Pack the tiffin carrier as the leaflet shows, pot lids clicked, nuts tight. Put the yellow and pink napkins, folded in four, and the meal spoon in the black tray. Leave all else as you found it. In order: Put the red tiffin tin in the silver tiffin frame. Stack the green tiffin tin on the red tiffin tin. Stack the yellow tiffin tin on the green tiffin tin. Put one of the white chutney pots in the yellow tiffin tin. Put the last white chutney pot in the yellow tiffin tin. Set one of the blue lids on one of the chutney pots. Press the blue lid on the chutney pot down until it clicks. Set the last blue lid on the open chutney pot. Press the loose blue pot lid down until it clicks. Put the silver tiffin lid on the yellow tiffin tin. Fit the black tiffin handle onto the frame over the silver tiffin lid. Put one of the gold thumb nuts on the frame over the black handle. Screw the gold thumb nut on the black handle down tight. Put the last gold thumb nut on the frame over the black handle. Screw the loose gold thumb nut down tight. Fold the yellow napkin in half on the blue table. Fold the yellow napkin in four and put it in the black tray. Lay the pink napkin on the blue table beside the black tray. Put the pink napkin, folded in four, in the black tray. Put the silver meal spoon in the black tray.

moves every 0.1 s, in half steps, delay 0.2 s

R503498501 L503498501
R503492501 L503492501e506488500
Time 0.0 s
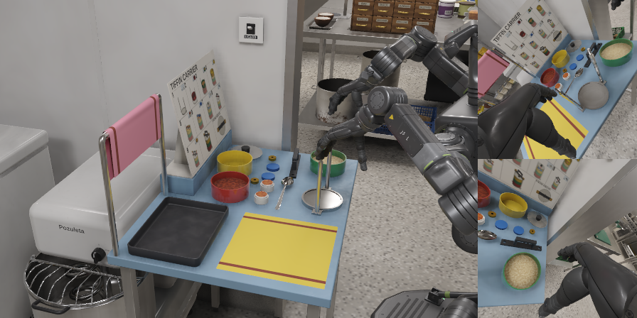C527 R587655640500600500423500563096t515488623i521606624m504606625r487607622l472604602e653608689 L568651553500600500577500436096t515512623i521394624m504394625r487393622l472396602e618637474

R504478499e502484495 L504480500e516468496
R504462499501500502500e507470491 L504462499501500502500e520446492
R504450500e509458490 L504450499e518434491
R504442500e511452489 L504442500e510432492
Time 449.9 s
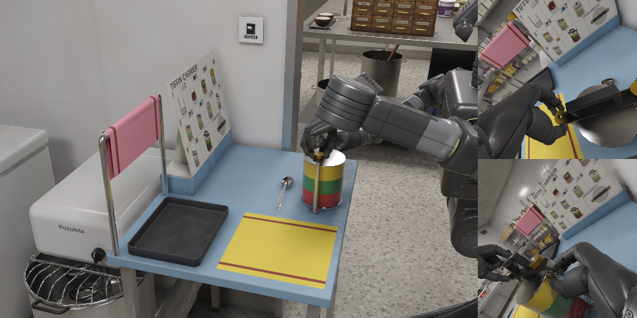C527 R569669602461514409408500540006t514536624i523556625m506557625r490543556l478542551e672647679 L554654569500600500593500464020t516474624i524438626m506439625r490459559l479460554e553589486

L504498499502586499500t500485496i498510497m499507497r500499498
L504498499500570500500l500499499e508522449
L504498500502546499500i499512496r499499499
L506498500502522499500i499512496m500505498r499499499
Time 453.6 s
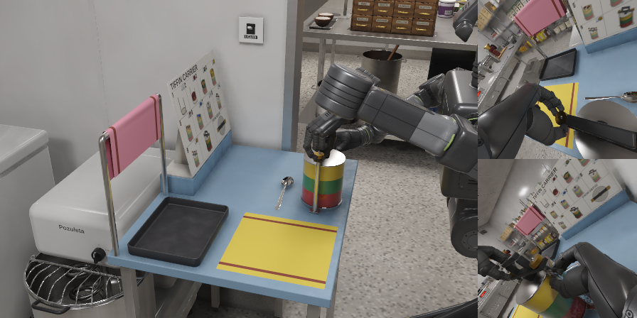C527 R569669603461514409408500540005t514536624i525556625m506557626r490543556l478542551e672647679 L554654569500600501595500531021t515474624i524438625m506439625r490460566l478461559e554586504

L501498497500504500500t502478493i498514495m500510495r500500497l501499497
L501498497500520500500m500510496r500500497
Rt501519493m499488494 L499498498500540500500m500509496r500500497l500500498
L500498500500558500500t501478493r500499497l500500498e497500449
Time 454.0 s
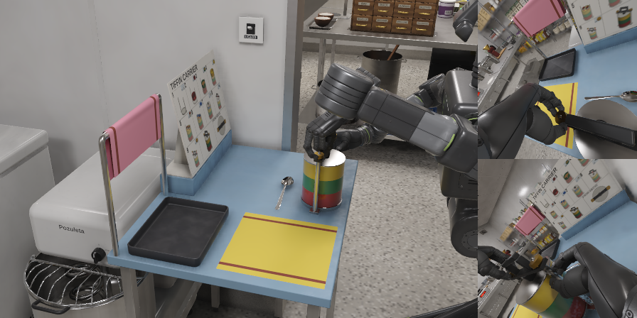C527 R569669603461514409408500540005t515536624i525556625m506557626r490543556l478542551e672647679 L554654569500600500597500526019t516473624i525439625m506440624r490460562l479460555e553586503

L502498499500562500500
L502498499500540500500r500499497l500499498
hold
R503498501 Lt501476492i496515495m500510496r500499498l500499498
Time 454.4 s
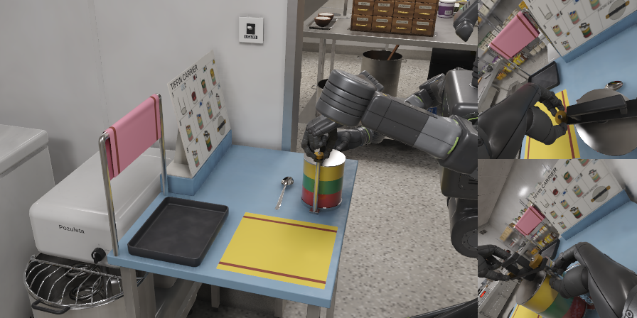C527 R569669602460514409408500540005t515536624i525555625m506557626r490543556l478542551e672647679 L554654569500600500599500489019t516473624i525439625m506440624r490459559l478460553e553587494

Lt502473490i496516494m500511495r500499498
Lt502470488i496518493m500513494l500499499
Lt503469487i497519492r500499499
Lt501477492i497516494m500510496
Lt501476492
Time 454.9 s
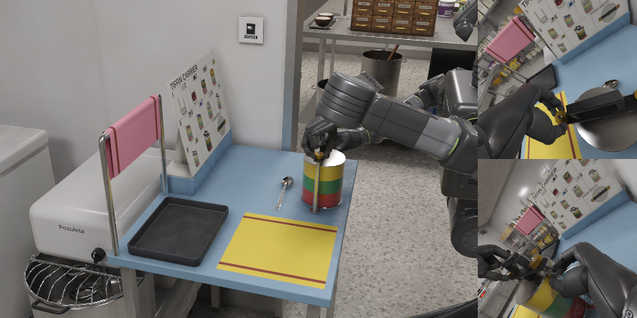C527 R569669603461514409408500540005t515536624i525555625m506557626r490543556l478542551e672647679 L554654569500600500599500489018t515472624i524439626m506440624r490458556l478458551e553587493

Lt502472490i496518493m499512495
L502498499t503469487i496519492m499514493
Lt502477492i497515494m500510495
Lt501479493m501508496
hold
L502498499500516500500
L502498499500540500500t502475491i497516494m500511495
